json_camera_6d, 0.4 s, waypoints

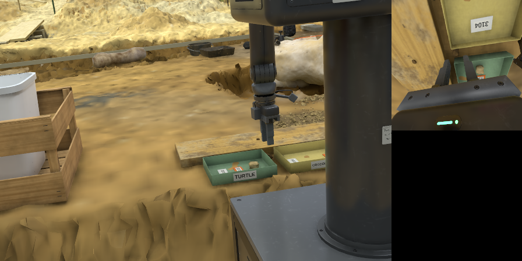R 236 29 1461, 11 95 29, 25 26 -93, 33. Camera 531, -10 -95 -28
{"arm": {"position": [0.236, 0.029, 1.461], "rotation": [0.961, -0.180, 0.212, 0.254, 0.259, -0.932], "gripper": 0.033}}

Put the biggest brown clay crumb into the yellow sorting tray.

{"arm": {"position": [0.237, 0.030, 1.462], "rotation": [0.970, -0.158, 0.183, 0.219, 0.251, -0.943], "gripper": 0.033}}
